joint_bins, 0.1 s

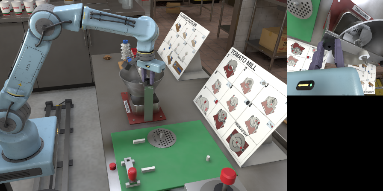R joints 7 24 5 80 -29 90 -70, 582 -37 195, 0 0 -100, -66 76 0, 25. Torso joints 444. Base. Camera 381 -883 660, 19 83 -53, 98 -22 0

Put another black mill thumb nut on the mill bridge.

123 129 120 126 131 129 164 54 128 128 128 128
